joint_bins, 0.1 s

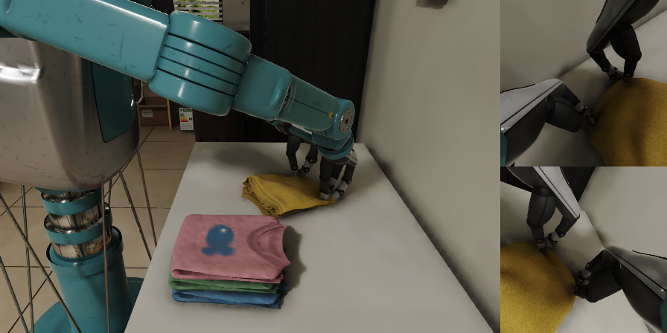R joints 85 21 -105 69 85 -33 9, 579 -51 759, -13 4 -99, 72 69 -7, 2, tips 16 32 125, 23 48 125, 5 49 126. L joints 40 9 -49 93 3 -85 64, 526 43 760, -5 -14 -99, -97 -22 8, 0, tips 15 -37 125, 17 -52 126, 4 -49 125. Torso joints 258. Base. Camera 422 -729 1152, -2 90 -44, 100 2 0

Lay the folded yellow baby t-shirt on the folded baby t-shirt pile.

129 129 128 130 128 127 128 0 128 129 128 128 128 128 128 128 128 129 128 128 130 128 126 128 0 128 128 128 128 128 128 128 128 128 128 128 128 128
